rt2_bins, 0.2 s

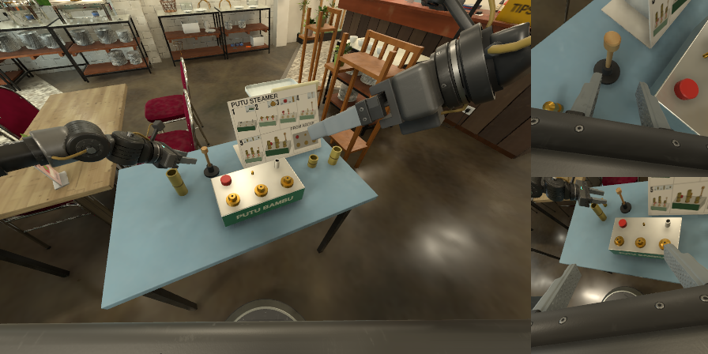R 383 -118 480, 45 58 -68, 68 -71 -16, 110. L 628 280 166, 55 -45 -70, -63 -78 0, 46. Base. Camera 127 -1 646, 65 0 -76, -1 -100 0

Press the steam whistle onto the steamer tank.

0 128 128 128 128 128 128 0 141 160 129 127 127 117 149 128 128 128
